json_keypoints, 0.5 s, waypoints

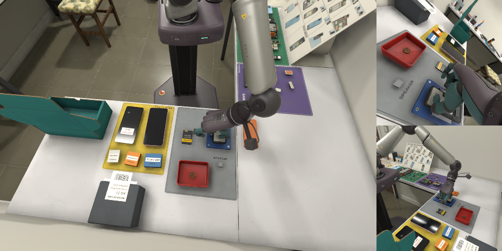R 581 69 26, 0 1 -100, -17 -98 -1, 30, tips 16 16 107, 16 78 107, 7 43 74, -10 40 66, -21 39 59. Base. Camera 827 -23 609, -46 2 -89, 7 100 -1
{"arm": {"points": [580.6, 67.9, 146.1, 585.5, 93.9, 26.4, 576.9, 44.8, 25.7], "thumb": [15.6, 15.9, 106.9], "index": [16.3, 78.3, 107.2], "middle": [6.6, 43.2, 73.7], "ring": [-9.7, 40.2, 65.9], "little": [-21.4, 39.3, 59.5]}, "base": [0.0, 0.0, 0.000]}

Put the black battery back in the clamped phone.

{"arm": {"points": [579.8, 69.2, 154.2, 584.4, 93.8, 34.2, 575.8, 44.5, 34.2], "thumb": [16.3, 15.2, 106.4], "index": [16.2, 78.3, 107.1], "middle": [6.6, 43.2, 73.8], "ring": [-9.7, 40.3, 65.5], "little": [-21.3, 39.5, 59.2]}}
